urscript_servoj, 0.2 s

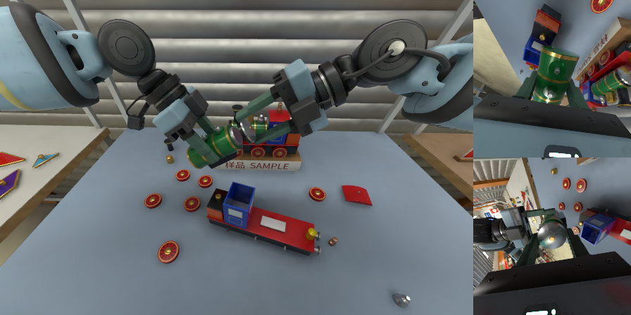R joints 135 41 -86 105 -52 49 -122, 500 -14 268, 2 82 -57, 0 -57 -82, 54. L joints 142 38 -96 100 127 -65 145, 499 61 214, -8 -56 -82, 100 -5 -6, 54. Torso joints 322. Base. Camera 224 4 448, 73 3 -69, 4 -100 0
servoj([2.3486, 0.7140, -1.5017, 1.8317, -0.9140, 0.8573, -2.1334]) # right
rq_move(130) # right
servoj([2.4727, 0.6657, -1.6833, 1.7498, 2.2223, -1.1381, 2.5354]) # left
rq_move(130) # left
set_torso([0.322])
set_base([0.000, 0.000, 0.0000])

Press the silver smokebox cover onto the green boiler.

servoj([2.3489, 0.7130, -1.5030, 1.8347, -0.9184, 0.8526, -2.1297]) # right
rq_move(152) # right
servoj([2.4731, 0.6665, -1.6826, 1.7491, 2.2232, -1.1391, 2.5345]) # left
rq_move(153) # left
set_base([0.000, 0.000, 0.0001])
